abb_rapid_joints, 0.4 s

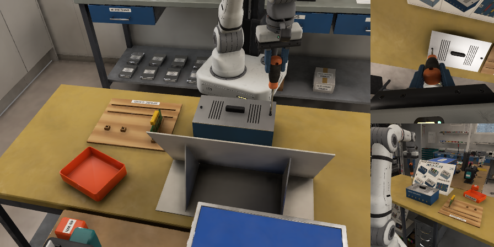R joints -38 14 78 0 87 7, 459 317 1145, 1 1 -100, 52 -86 -1, 31. Torso joints 399. Camera 1295 542 1712, -62 -40 -67, -49 87 -7
MoveAbsJ [-38.4,14.4,78.2,0.3,86.7,7.3], vmax, fine, tool0;
g_MoveTo 30.9;
Set_torso [398.7];

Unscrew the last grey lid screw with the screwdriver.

MoveAbsJ [-38.1,14.6,78.3,0.0,86.5,-50.2], vmax, fine, tool0;
g_MoveTo 0.4;
